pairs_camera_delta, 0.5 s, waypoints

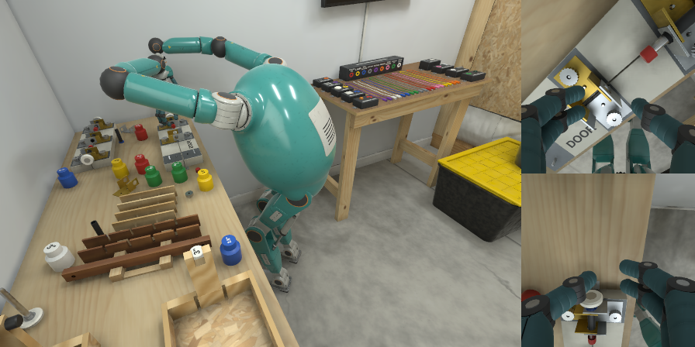R -473 -408 1408, 7 81 58, 89 -32 34, 24, tips 0 -21 146, 12 20 147, -12 20 147. L -397 -239 1204, 7 81 58, 40 -55 73, 48, tips 0 33 146, 12 -32 147, -12 -32 146. Base. Camera 1443, -7 -82 -57

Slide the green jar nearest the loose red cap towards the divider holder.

R: position x=+0 y=+0 z=+0 grip=-1 thumb thumb_x=+0 thumb_y=+0 thumb_z=+0 index index_x=+0 index_y=+0 index_z=+0 middle middle_x=+0 middle_y=+0 middle_z=+0 | L: position x=+0 y=+0 z=+0 rotation rx=+0.0 ry=-0.1 rz=-0.1 grip=+1 thumb thumb_x=+0 thumb_y=+0 thumb_z=+0 index index_x=+0 index_y=-1 index_z=+0 middle middle_x=+0 middle_y=+0 middle_z=+0 | base forward=+0 left=-4 turn_left=+3.3
